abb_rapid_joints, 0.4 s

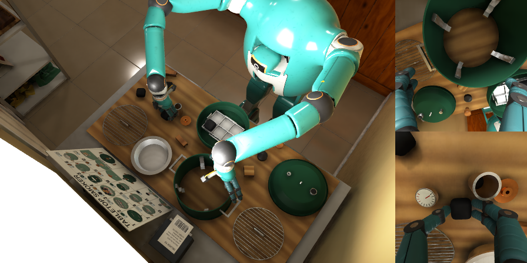R joints 104 58 -105 86 106 -66 -52, 529 -225 900, 0 0 -100, -10 99 0, 37, tips 0 -27 145, 12 27 146, -12 26 146. L joints 117 40 -108 49 -57 85 -83, 617 184 1043, -1 1 -100, -33 -94 -1, 126, tips 0 88 137, 12 -87 138, -12 -87 139. Torso joints 472. Base. Camera 863 375 2087, -27 -33 -90, -68 73 -6
T_ROB_R: MoveAbsJ [104.4,57.8,-104.7,86.4,106.1,-65.8,-51.5], vmax, fine, tool0;
T_ROB_R: g_MoveTo 37.1;
T_ROB_R: Set_thumb [0.0,-27.5,145.4];
T_ROB_R: Set_index [11.5,26.9,146.2];
T_ROB_R: Set_middle [-11.5,26.5,146.4];
T_ROB_L: MoveAbsJ [116.9,40.4,-107.8,49.0,-56.5,84.7,-82.8], vmax, fine, tool0;
T_ROB_L: g_MoveTo 126.1;
T_ROB_L: Set_thumb [0.0,88.2,136.9];
T_ROB_L: Set_index [11.5,-87.1,138.1];
T_ROB_L: Set_middle [-11.5,-86.8,138.7];
Set_torso [472.2];
Set_base [0.0,0.0,0.0];

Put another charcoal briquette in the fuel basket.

T_ROB_R: MoveAbsJ [107.3,59.7,-102.8,87.2,107.7,-70.0,-51.9], vmax, fine, tool0;
T_ROB_R: g_MoveTo 21.4;
T_ROB_R: Set_thumb [0.0,-14.3,141.8];
T_ROB_R: Set_index [11.5,17.4,144.2];
T_ROB_R: Set_middle [-11.5,16.0,144.1];
T_ROB_L: MoveAbsJ [117.0,40.4,-107.8,49.1,-56.5,84.7,-82.8], vmax, fine, tool0;
T_ROB_L: Set_thumb [0.0,88.0,137.0];
T_ROB_L: Set_index [11.5,-86.7,138.7];
T_ROB_L: Set_middle [-11.5,-86.9,138.6];
Set_base [0.0,-0.1,0.0];
